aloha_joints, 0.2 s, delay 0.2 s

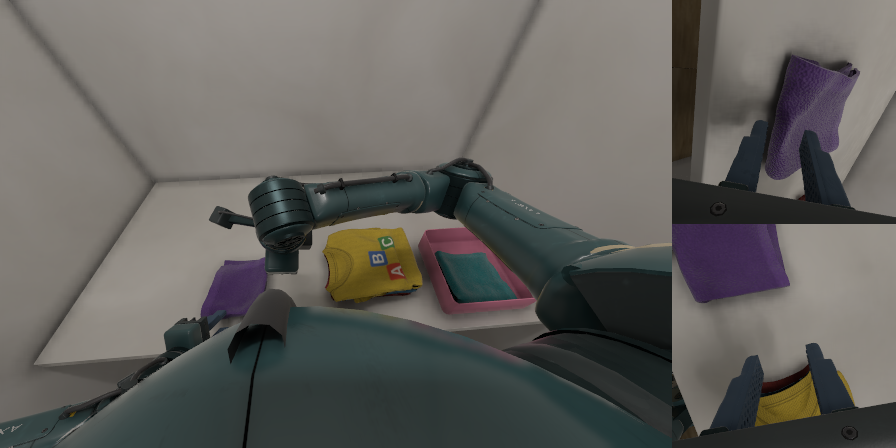R joints 69 15 -79 122 50 -103 17, 368 22 961, 40 11 -91, 91 -18 37, 38. L joints 41 67 -105 140 -20 -64 7, 307 188 824, 69 -19 -69, 70 -8 71, 29. Torso joints 411. Base. Head -14 50. Camera 104 -19 1335, 62 -16 -77, -24 -97 0
[0.724, 1.170, -1.837, 2.449, -0.356, -1.121, 0.127, 0.27, 1.198, 0.257, -1.385, 2.135, 0.870, -1.793, 0.293, 0.35, 0.411, 0.000, 0.000, 0.000, -0.245, 0.873]

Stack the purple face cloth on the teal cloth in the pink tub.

[0.898, 1.397, -1.814, 2.443, 0.059, -0.704, -0.046, 0.29, 1.198, 0.257, -1.385, 2.135, 0.870, -1.793, 0.293, 0.35, 0.411, 0.000, 0.000, 0.000, -0.245, 0.873]
